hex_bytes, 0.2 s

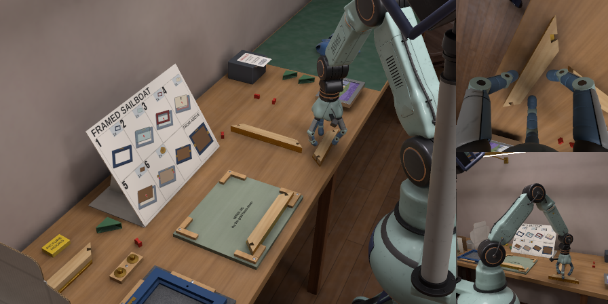R 303 980 1423, 0 100 0, -90 0 43, 55, tips 0 -34 147, 31 18 146, -31 18 146. Base. Camera 1021, 0 59 81, 100 0 0

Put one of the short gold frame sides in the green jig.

8067FC88F800800800B798008128007DB7E68018257ED801800800800
